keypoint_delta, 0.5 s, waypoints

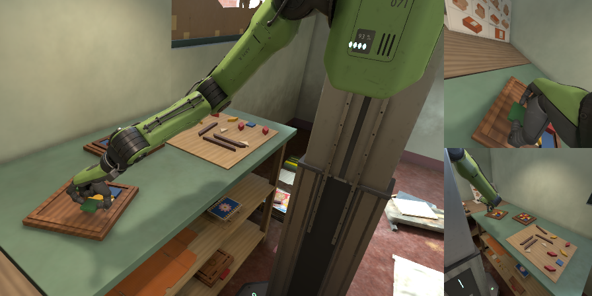R -298 515 590, -4 100 -3, -98 -4 18, 21, tips 17 22 107, 17 71 108, 6 45 65, -10 42 58. Base. Camera 572, 4 47 88, 100 -9 0

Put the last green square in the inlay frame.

R498524500490500500520502494t500502499i500495498m500500500r500500500 B500500500
